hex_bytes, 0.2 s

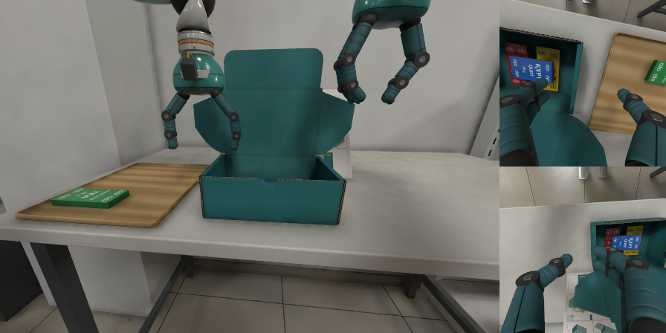R 187 -22 301, -1 100 0, -99 -1 11, 30, tips 0 -24 146, 12 23 146, -12 23 147. L -90 64 361, 0 100 1, -100 0 -2, 104, tips 0 62 145, 12 -59 147, -12 -59 147. Base. Head 5 18. Camera 193, 0 30 95, 100 0 0

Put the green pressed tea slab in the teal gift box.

800800800800800800C3E8008008008008008008008008007E4ACF7F87FF8107052D18007F480C800800800800800800800800800800800
